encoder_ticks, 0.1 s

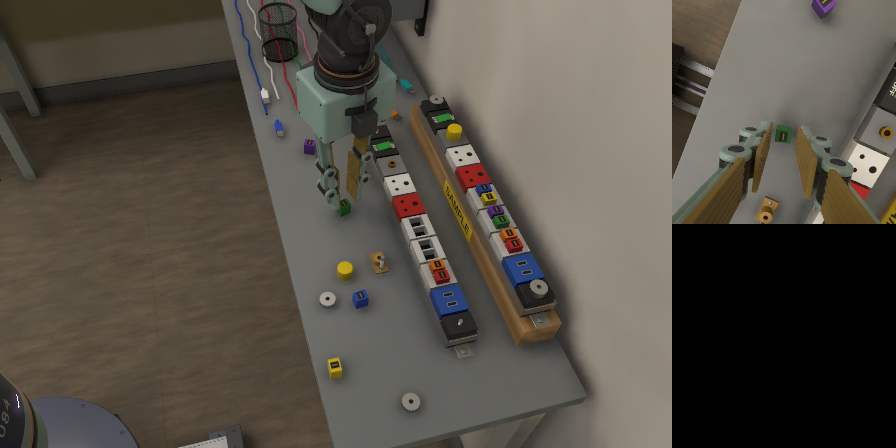R joints -16 36 110 0 34 89, 720 191 57, 0 0 -100, 96 29 0, 30. Torso joints 28. Base. Camera 532 -459 817, 16 60 -78, 97 -25 1
1871,2455,3304,2043,2433,3061,30,28,0,0,2048

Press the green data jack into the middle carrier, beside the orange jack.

1871,2463,3306,2042,2422,3067,30,28,0,0,2048
